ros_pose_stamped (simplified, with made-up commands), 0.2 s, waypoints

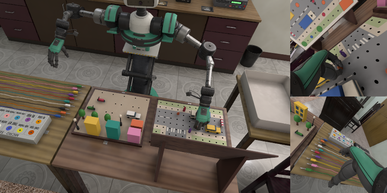R 458 -424 1024, 1 0 -100, 98 -17 1, 96, tips 15 -12 123, 21 106 124, 4 106 125, -13 107 122, -28 104 102. L 612 480 838, 3 0 -100, -100 -2 -3, 4, tips 14 -37 123, 23 -54 125, 6 -60 125, -10 -43 56, -22 -41 51. Base. Camera 1331 264 1790, -67 -10 -73, -21 98 5
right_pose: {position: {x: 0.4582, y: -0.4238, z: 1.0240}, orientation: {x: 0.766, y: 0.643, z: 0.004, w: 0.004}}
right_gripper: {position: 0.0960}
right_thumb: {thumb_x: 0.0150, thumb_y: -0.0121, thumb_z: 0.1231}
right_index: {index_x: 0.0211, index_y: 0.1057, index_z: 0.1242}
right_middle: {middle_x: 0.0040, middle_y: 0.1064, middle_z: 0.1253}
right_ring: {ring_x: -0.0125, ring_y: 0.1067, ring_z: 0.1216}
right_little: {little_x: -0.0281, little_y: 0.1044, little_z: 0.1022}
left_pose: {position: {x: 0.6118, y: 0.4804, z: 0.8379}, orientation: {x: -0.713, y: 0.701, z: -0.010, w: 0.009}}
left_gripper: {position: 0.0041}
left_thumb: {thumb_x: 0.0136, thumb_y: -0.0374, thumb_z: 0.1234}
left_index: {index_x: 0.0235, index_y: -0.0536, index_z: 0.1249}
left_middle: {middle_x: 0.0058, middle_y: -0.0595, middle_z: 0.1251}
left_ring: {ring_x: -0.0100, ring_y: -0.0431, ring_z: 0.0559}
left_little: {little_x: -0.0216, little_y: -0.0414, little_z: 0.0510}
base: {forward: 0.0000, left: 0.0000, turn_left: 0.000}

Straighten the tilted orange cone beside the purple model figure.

right_pose: {position: {x: 0.4600, y: -0.4221, z: 1.0236}, orientation: {x: 0.766, y: 0.643, z: 0.002, w: 0.004}}
right_thumb: {thumb_x: 0.0149, thumb_y: -0.0120, thumb_z: 0.1231}
right_index: {index_x: 0.0211, index_y: 0.1056, index_z: 0.1243}
right_ring: {ring_x: -0.0126, ring_y: 0.1067, ring_z: 0.1216}
right_little: {little_x: -0.0282, little_y: 0.1043, little_z: 0.1022}
left_pose: {position: {x: 0.6094, y: 0.4803, z: 0.8230}, orientation: {x: -0.711, y: 0.703, z: -0.003, w: 0.001}}
left_gripper: {position: 0.0000}
left_thumb: {thumb_x: 0.0160, thumb_y: -0.0478, thumb_z: 0.1206}
left_index: {index_x: 0.0220, index_y: -0.0477, index_z: 0.1232}
left_middle: {middle_x: 0.0058, middle_y: -0.0516, middle_z: 0.1221}
left_ring: {ring_x: -0.0102, ring_y: -0.0434, ring_z: 0.0557}
left_little: {little_x: -0.0212, little_y: -0.0414, little_z: 0.0510}
base: {forward: 0.0001, left: 0.0001, turn_left: 0.000}
